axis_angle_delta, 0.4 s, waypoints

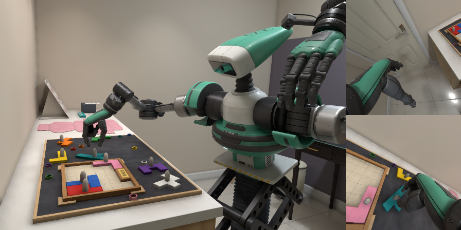R 530 -334 78, 0 0 -100, 86 -50 0, 12, tips 15 28 124, 15 67 126, 6 43 74, -10 40 65, -21 39 59. L 402 348 308, 0 0 -100, -100 0 0, 96, tips 15 12 123, 21 -106 124, 4 -106 125, -13 -107 122, -28 -104 102. Base. Camera 902 573 348, -63 -76 -16, -77 63 4

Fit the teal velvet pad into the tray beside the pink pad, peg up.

right position: 0.0 0.0 -2.1; rotation: -0.80 -0.57 0.21 0.1; gripper: 1.2; thumb: 0.0 0.2 0.0; index: 0.0 -0.2 0.0; middle: 0.0 0.0 0.0; ring: 0.0 0.0 0.0; little: 0.0 0.0 0.0
left position: 0.0 0.0 0.0
base: 0.0 0.0 0.0
